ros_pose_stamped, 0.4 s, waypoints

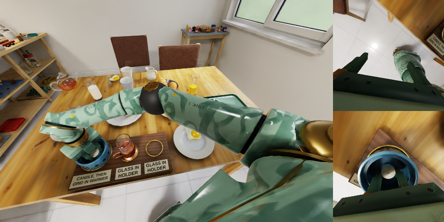R 513 106 43, 0 0 -100, 45 -89 0, 37. L 366 402 189, -1 0 -100, 0 -100 0, 110. Base. Head -34 47. Camera 179 -44 518, 57 -38 -73, -55 -83 0
right_pose: {position: {x: 0.5125, y: 0.1056, z: 0.0430}, orientation: {x: -0.973, y: -0.232, z: -0.003, w: 0.001}}
right_gripper: {position: 0.0370}
left_pose: {position: {x: 0.3664, y: 0.4019, z: 0.1892}, orientation: {x: 1.000, y: 0.000, z: -0.003, w: 0.000}}
left_gripper: {position: 0.1100}
base: {forward: 0.0000, left: 0.0000, turn_left: 0.000}
head: {pan: -0.586, tilt: 0.816}

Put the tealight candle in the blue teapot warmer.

right_pose: {position: {x: 0.5120, y: 0.1054, z: 0.0356}, orientation: {x: -0.973, y: -0.232, z: -0.006, w: 0.004}}
right_gripper: {position: 0.0499}
left_pose: {position: {x: 0.3663, y: 0.4018, z: 0.1893}, orientation: {x: 1.000, y: 0.000, z: -0.003, w: 0.000}}
base: {forward: 0.0001, left: 0.0000, turn_left: 0.000}
